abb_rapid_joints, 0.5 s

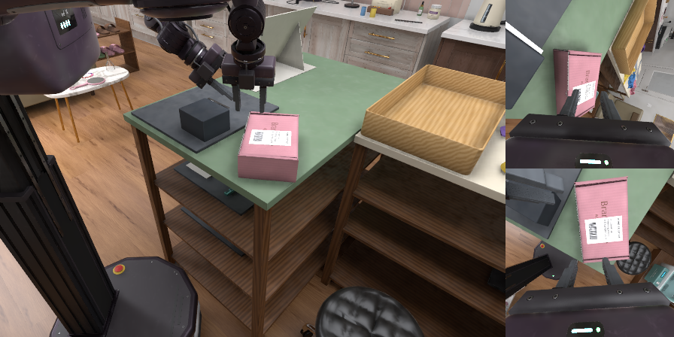R joints 96 13 -99 94 -70 4 92, 456 59 203, 4 21 -98, 98 -19 0, 47. L joints 78 85 -122 141 6 -48 -9, 424 208 179, 75 -13 -64, 63 -11 77, 40. Torso joints 850. Base. Camera 417 -625 544, 6 79 -61, 100 -6 1
T_ROB_R: MoveAbsJ [95.8,13.0,-98.7,93.6,-69.9,4.5,92.4], vmax, fine, tool0;
T_ROB_R: g_MoveTo 46.9;
T_ROB_L: MoveAbsJ [77.7,84.7,-122.0,141.3,6.5,-48.0,-8.9], vmax, fine, tool0;
T_ROB_L: g_MoveTo 40.1;
Set_torso [849.9];
Set_base [0.0,0.0,0.0];

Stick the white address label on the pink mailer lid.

T_ROB_R: MoveAbsJ [96.0,13.0,-98.8,93.5,-70.0,4.9,92.2], vmax, fine, tool0;
T_ROB_R: g_MoveTo 50.3;
T_ROB_L: MoveAbsJ [77.8,84.7,-121.9,141.4,6.0,-48.2,-8.6], vmax, fine, tool0;
Set_torso [848.6];
Set_base [-0.1,0.0,0.0];
